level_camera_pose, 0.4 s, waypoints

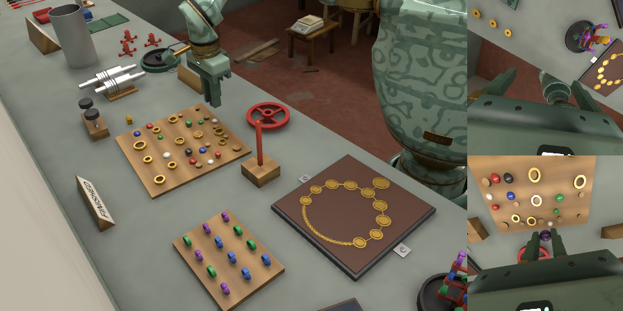R -93 504 778, -1 100 0, -60 0 80, 23. L 437 363 289, 0 100 0, -82 0 57, 110. Base. Camera 1450, -6 66 75, 100 8 0
R477626445499600500440500580023 L609591322500600500418500557110 B500500500

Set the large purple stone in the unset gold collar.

R506623423499600500417500556016
